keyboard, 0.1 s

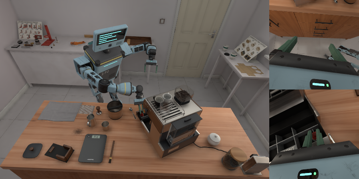R 97 1009 844, 15 57 -80, -98 2 -18, 15. L 200 902 1320, -7 76 -65, -98 7 19, 110. Base. Camera 1075, 2 66 75, 100 -3 0

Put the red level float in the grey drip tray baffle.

R> w1 z13
